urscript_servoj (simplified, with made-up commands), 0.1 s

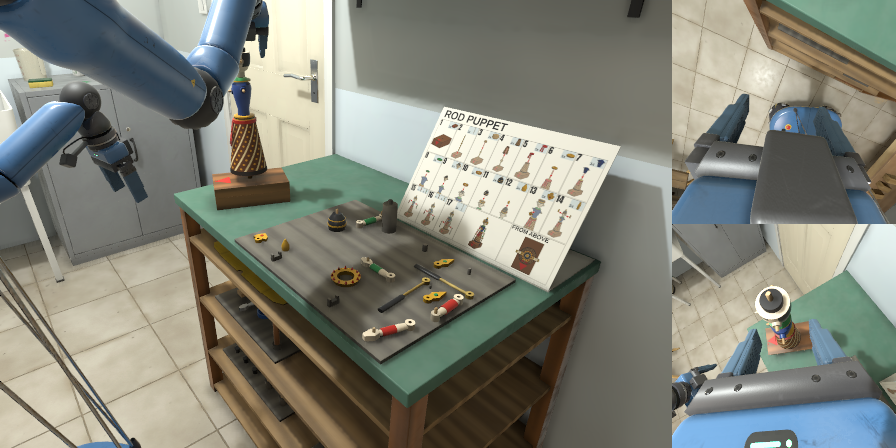R joints -20 51 83 20 -96 158, 701 89 399, 43 52 -74, 77 -64 0, 68. L joints 4 -7 126 3 -105 -9, 424 233 107, 25 -3 -97, -9 -100 0, 94. Torso joints 673. Base. Camera -120 -724 520, 74 50 -45, 56 -83 0
right: servoj([-0.3448, 0.8918, 1.4573, 0.3498, -1.6744, 2.7648])
right: rq_move(72)
left: servoj([0.0777, -0.1165, 2.1936, 0.0474, -1.8304, -0.1526])
left: rq_move(0)
set_torso([0.673])
set_base([0.000, 0.000, 0.0000])

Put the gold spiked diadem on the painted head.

right: servoj([-0.2798, 0.7701, 1.5929, 0.4015, -1.7090, 2.7148])
set_base([0.000, 0.000, 0.0002])
